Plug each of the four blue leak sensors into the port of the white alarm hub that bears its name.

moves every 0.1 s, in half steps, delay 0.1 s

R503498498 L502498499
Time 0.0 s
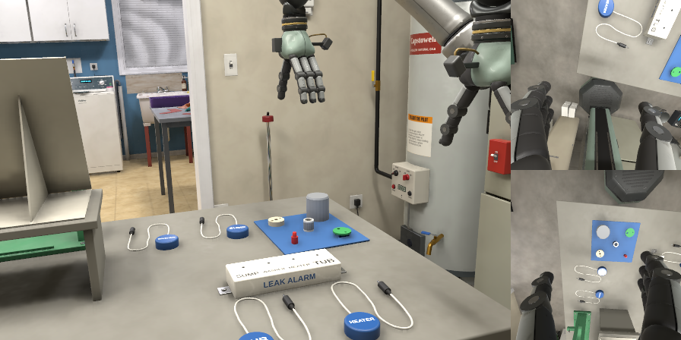C513 R523519524501600500542500409126t500425645i523574647m500574647r477574647e587442563 L585533418501600499458501591126t500576645i523426647m500426647r477426647e649446380

Li500498499r500498499
Li500490495r500490495
R503498501 L504500500i500486493r500486493
Li500480489r500480489
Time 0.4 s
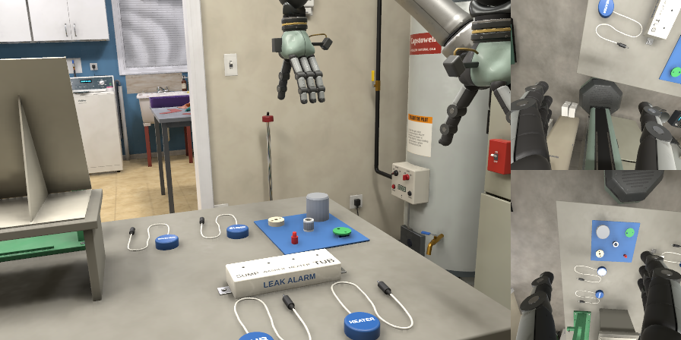C513 R523519524501600500542500409126t500425645i523574647m500574647r477574647e587442563 L585533418501600499458501591126t500576645i523418643m500426647r477418643e649446380

Li500485491r500485491
Li500487491r500487491
Li500491493r500491493
hold
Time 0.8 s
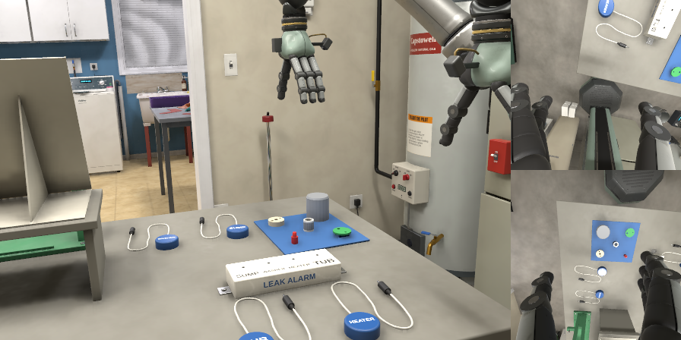C513 R523519524501600500542500409126t500425645i523574647m500574647r477574647e587442563 L585533418501600499458501591126t500576645i523400631m500426647r477400631e649446380

hold
Ri500503499r500503499
Ri500511495r500511495
Ri500517491r500517491
Ri500519489r500519489
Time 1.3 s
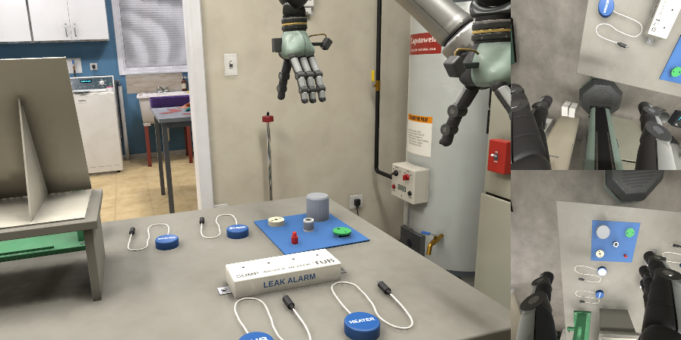C513 R523519524501600500542500409126t500425645i523583643m500574647r477583643e587442563 L585533418501600499458501591126t500576645i523398630m500426647r477398630e649446380

Ri500516489r500516489
Ri500512491r500512491
Ri500508493r500508493
Ri500505496r500505496
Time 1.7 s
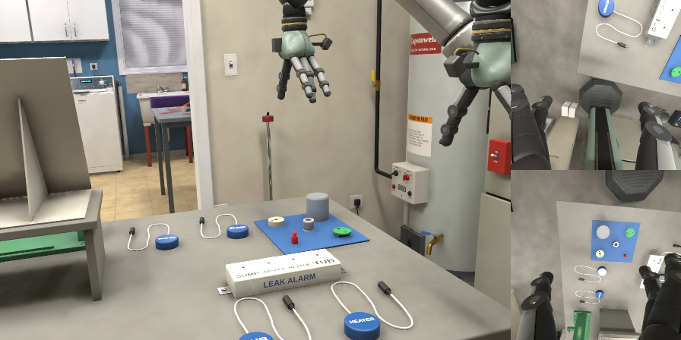C513 R523519524501600500542500409126t500424645i523600631m500574647r477600631e587442563 L585533418501600499458501591126t500576645i523398630m500426647r477398630e649446380

hold
B503500494
B512501479
B522502461
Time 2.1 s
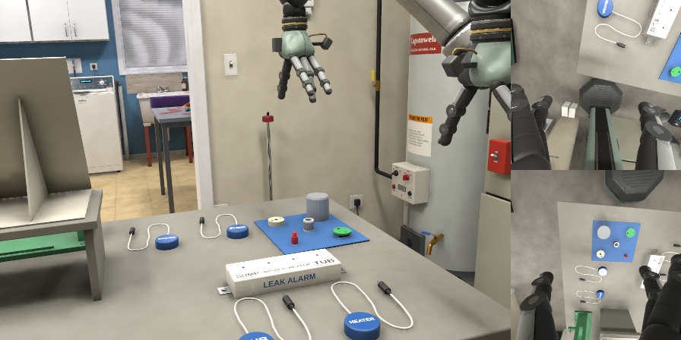C513 R523519526501600500541500409126t500424645i523603629m500574647r477603629e587442564 L584533419500600499459501591126t500576645i523398630m500426647r477398630e649446380

B530502448
B532501445
B530501449
B522501461
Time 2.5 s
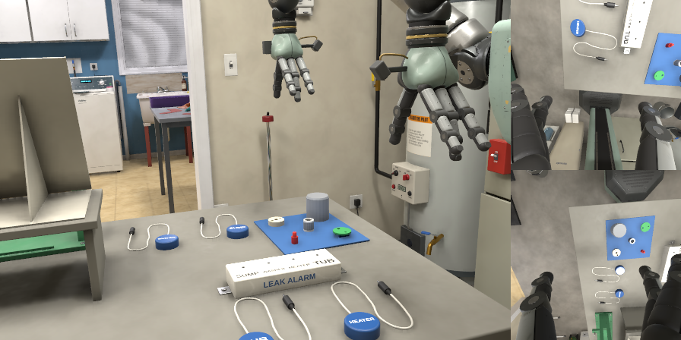C513 R517520546501600500525500403126t500424645i523603629m500574647r477603629e588442573 L559533430501600499475501597126t500576645i523398630m500426647r477398630e616446381

B510500480
hold
hold
hold
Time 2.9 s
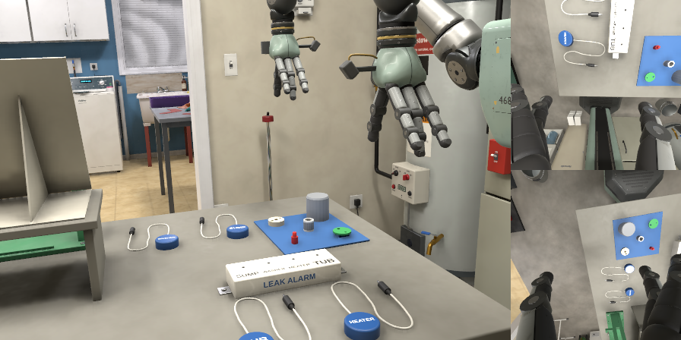C513 R519518551501600500522500402126t500424645i523603629m500574647r477603629e590442576 L557532434500600499478501598126t500576645i523398630m500426647r477398630e611446382

hold
hold
hold
hold
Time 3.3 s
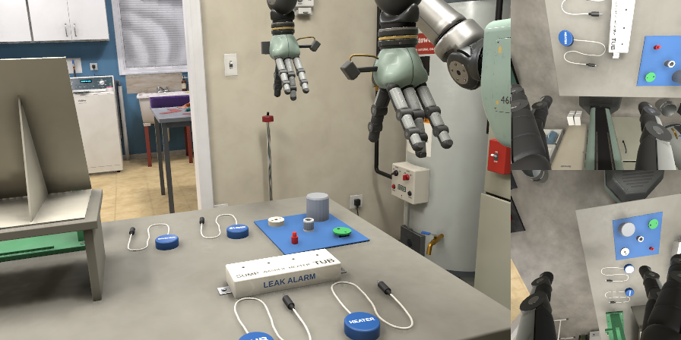C513 R518519551501600500522500402126t500424645i523603629m500574647r477603629e589442575 L555533434501600499478501598126t500576645i523398630m500426647r477398630e610446383

hold
hold
L500502496503492501500t500499500m500501500
L495504491503482501500t500496500m500504500
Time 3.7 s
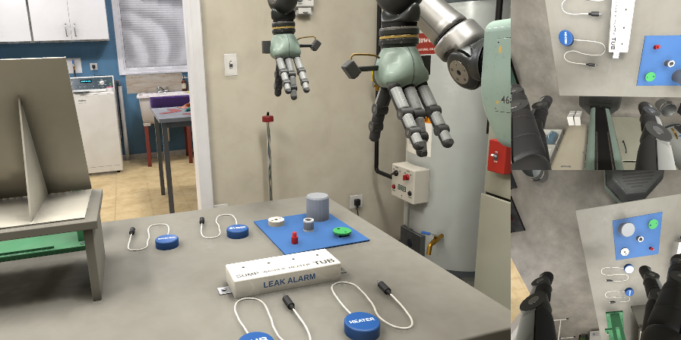C513 R519519551501600500522500402126t500424645i523603629m500574647r477603629e589442575 L556533434500600500476500597126t500575645i523398630m500426647r477398630e610446382

L497504490507462501500t500493500m500507500
L500504491510444501500t500491500m500509500
L501506493514434501500t500490500m500510500
L501506493513432499500t500491500m500511500
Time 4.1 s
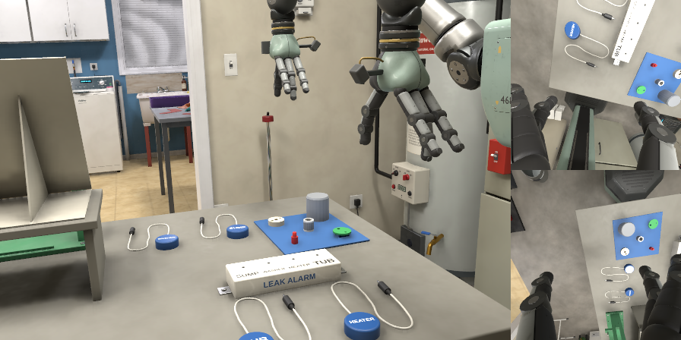C513 R518519551501600500522500402126t500424645i523603629m500574647r477603629e589442575 L555534432498600507442494581111t500566645i523398630m500437647r477398630e611451375

L501506493514430497500t500492500m500511500
L499506494516428496500t500494500m500511500e507528464
L500508496518430495500t500494499m500511499
L502508495517430493500t500494499m500511497
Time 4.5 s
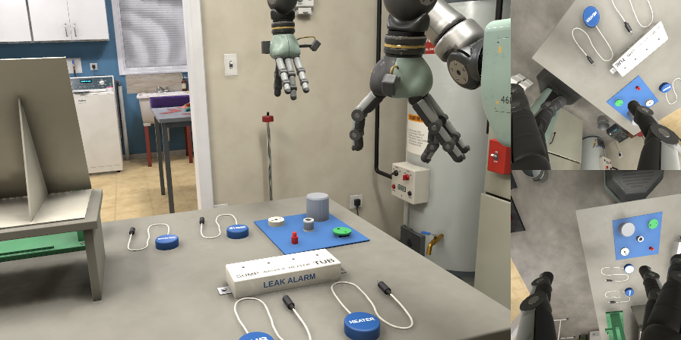C513 R518519551501600500522500402126t500424645i523603629m500574647r477603629e589442575 L554536432495598517409489540089t500557646i523398630m500451647r477398630e612457367

L501510493517432490500t500493499m500511492
L501510493518430487500t500492500m500511489
L500510496518432487500t500491498m500510487
L500510496519432485500t500490495m500510491e510530474
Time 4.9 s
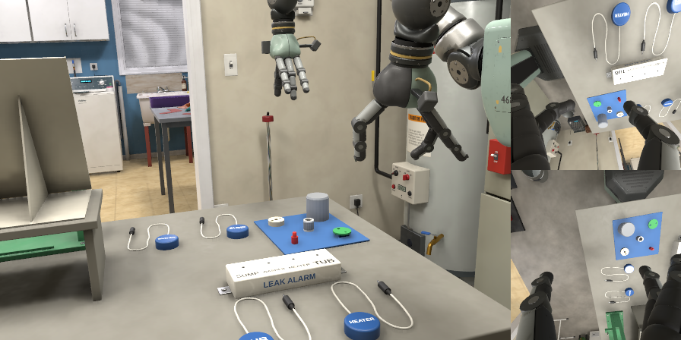C513 R518519551501600500522500402126t500424645i523603629m500574647r477603629e589442575 L553538431492596526401495488066t500549645i523398630m500466635r477398630e614465359

L502512495520432482500t500490492m500510495
L501512493520434482500t500491490m500510499
L499514494520436482500t500491488m500505500
L500514496520434479500t500491491m500505500
